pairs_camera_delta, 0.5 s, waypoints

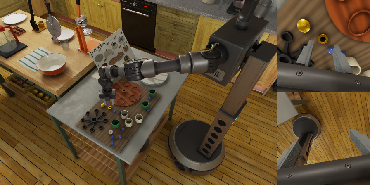R 634 -650 1436, 0 67 75, 68 -54 49, 110. L -207 75 1356, 0 66 75, 100 -3 3, 42. Base. Camera 1138, 0 -67 -75

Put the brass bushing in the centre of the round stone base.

R: position x=+0 y=+0 z=+0 | L: position x=-2 y=+34 z=+37 | base forward=+0 left=+0 turn_left=+0.0
